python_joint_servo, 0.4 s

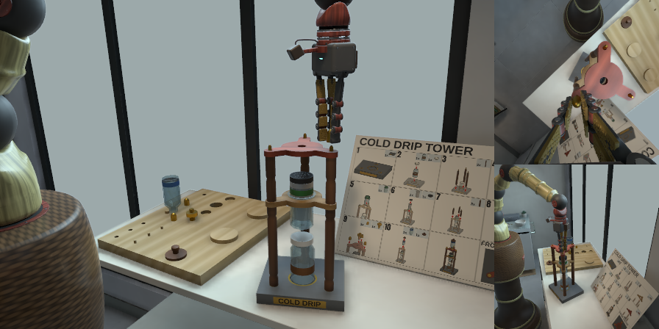R joints 36 25 19 68 0 67 -12, 583 -405 1205, 0 0 -100, 42 91 0, 17. Torso joints 342. Base. Camera -122 -916 1403, 64 71 -29, 73 -68 -4
arm.servo_j([0.637, 0.439, 0.336, 1.190, 0.006, 1.173, -0.210])
arm.gripper.move(0.017)
torso.move(0.342)
base.move(0.000, 0.000, 0.000)

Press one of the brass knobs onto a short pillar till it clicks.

arm.servo_j([0.637, 0.443, 0.351, 1.200, 0.006, 1.142, -0.210])
arm.gripper.move(0.008)
